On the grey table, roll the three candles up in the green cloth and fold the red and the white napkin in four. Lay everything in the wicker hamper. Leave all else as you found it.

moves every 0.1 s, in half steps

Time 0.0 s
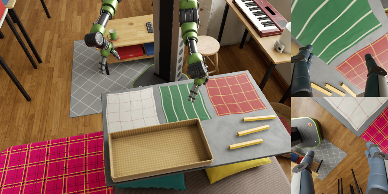C551 R433736508499600497439497421126t500425646i512574647m488574647e442660581 L562752463500600500561500580126t500575645i512426647m488426647e547677538

R501500506498500500500t500501500i500499500m500499500 L499498506t500499500i500501500m500501500
R474498497484490498500t500509500i500491500m500491500 L473496487497518506500t500491500i500509500m500509500
R429498473457476496500t500512500i500488500m500488500 L429488459492544519500t500488500i500512500m500512500
R387490461434462499500t500511500i500489500m500489500 L386476445491568529500t500489500i500511500m500511500
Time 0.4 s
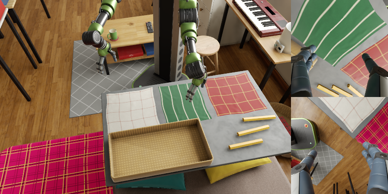C551 R427736505501599485445488418112t500434646i512564647m488564647e441661584 L556751459494600498571505571113t500566646i512436647m488436647e546677537

R362482466422450502500t500510499i500490499m500490499 L358468450493580533500t500489500i500511500m500511500
R359470498428440507500t500511500i500489500m500489500 L349462461495586533500t500489500i500511500m500511500
R363462538439430510500t500511500i500489500m500489500 L346458468497588530500t500489500i500511500m500511500
R373456575451424517500t500512500i500488500m500488500 L347454474495592529500t500489500i500511500m500511500
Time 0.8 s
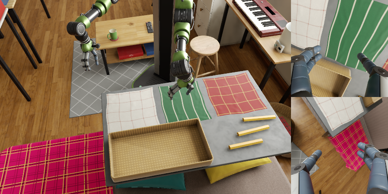C551 R404731504511586450475454415088t500447646i512552647m488552647e434668596 L531745451476597504593522529088t500553646i512448647m488448647e540675534

R383456596460422522500t500511500i500489500m500489500 L345452478493596527500t500489500i500511500m500511500
R391458610467422528500t500511500i500489500m500489500 L346452488492598525500t500489500i500511500m500511500
R397460617471426533500t500512500i500488500m500488500 L347450494492600523500t500489500i500511500m500511500
R404464624478428536500t500512500i500488500m500488500 L347450500490600519500t500489500i500512500m500512500
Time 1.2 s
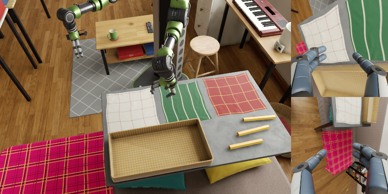C551 R386724521522578441520437425061t500460646i512539647m488539647e431675610 L505737449468593517590535474063t500541646i512460647m488460647e533672531

R413468630486432540500t500512500i500488500m500488500 L350448505487602515500t500489500i500511500m500511500
R419470635494436541500t500503499i500498499m500498499 L352446511485600512500t500493499i500505499m500505499
R428474638500440540500t500511497i500491498m500491498 L357446517485600510500i500503500m500503500
R434476641506444540500t500502500i500498500m500498500 L357446519483600508500t500494498i500505499m500505499
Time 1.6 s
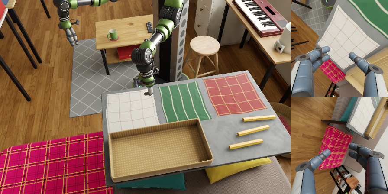C551 R372718543525581447559443442042t500470644i512530646m488530646e433679621 L480728450475593526558536427047t500532645i512468647m488468647e524670530

R440478645512446537500t500511498i500491499m500491499 L359446520481600506500t500487497i500511498m500511498
R447478646516450537500t500500501i500498501m500498501 L358444523476600502500t500497500i500503500m500503500
R451478648520452536500t500506499i500495499m500495499 L358442527472600501500t500503502i500498501m500498501
R455476649524456534500t500497502i500501501m500501501 L356438529470598501500t500507502i500495501m500495501
